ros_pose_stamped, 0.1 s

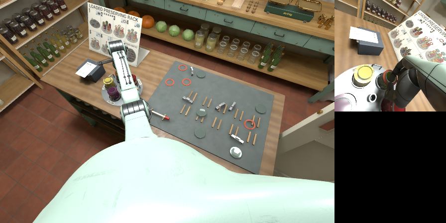R 822 61 78, -13 1 -99, 99 8 -13, 0, tips 22 44 129, 25 67 131, 8 53 78, -14 51 70. Head -17 60. Camera 94 -19 796, 48 -14 -87, -29 -96 0
pose: {position: {x: 0.8224, y: 0.0613, z: 0.0785}, orientation: {x: -0.675, y: -0.734, z: 0.041, w: 0.054}}
gripper: {position: 0.0000}
thumb: {thumb_x: 0.0221, thumb_y: 0.0438, thumb_z: 0.1292}
index: {index_x: 0.0251, index_y: 0.0666, index_z: 0.1306}
middle: {middle_x: 0.0080, middle_y: 0.0530, middle_z: 0.0783}
ring: {ring_x: -0.0135, ring_y: 0.0512, ring_z: 0.0699}
head: {pan: -0.289, tilt: 1.050}

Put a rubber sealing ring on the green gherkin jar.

gripper: {position: 0.0024}
thumb: {thumb_x: 0.0221, thumb_y: 0.0398, thumb_z: 0.1292}
index: {index_x: 0.0241, index_y: 0.0721, index_z: 0.1305}
middle: {middle_x: 0.0080, middle_y: 0.0530, middle_z: 0.0797}
ring: {ring_x: -0.0135, ring_y: 0.0507, ring_z: 0.0713}
